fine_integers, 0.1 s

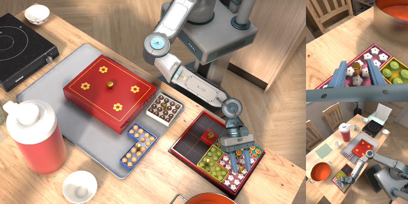R 320 669 55, 24 78 -57, 95 -30 -1, 40. Camera 917 879 1153, -35 -46 -82, -85 53 7
32022,66867,5516,-19254,-14005,-9971,3996

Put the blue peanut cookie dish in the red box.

32109,66754,6491,-19258,-13990,-9961,3996
